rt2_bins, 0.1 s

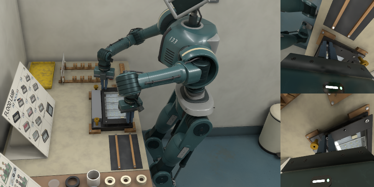R 417 -201 64, 1 0 -100, -98 22 -1, 8. L 299 92 64, 0 0 -100, 97 24 0, 8. Base. Camera 461 1297 1124, -14 -80 -59, -99 12 7

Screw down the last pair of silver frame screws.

0 128 128 128 128 128 128 214 128 128 128 128 128 127 202 128 128 128
